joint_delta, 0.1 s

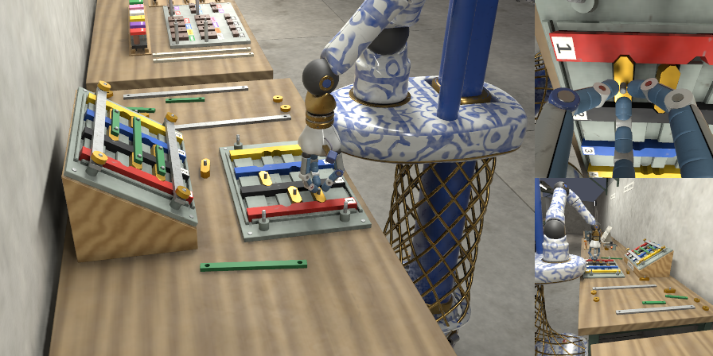R joints -94 42 -53 122 52 44 34, 298 299 54, -2 1 -100, 88 -48 -2, 11, tips 0 -15 147, 12 6 147, -11 6 146. Torso joints 582. Base. Camera 627 1478 784, -15 -85 -51, -98 18 0

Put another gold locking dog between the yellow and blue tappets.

R495494491498490507507503t500500500i501500500m498501500
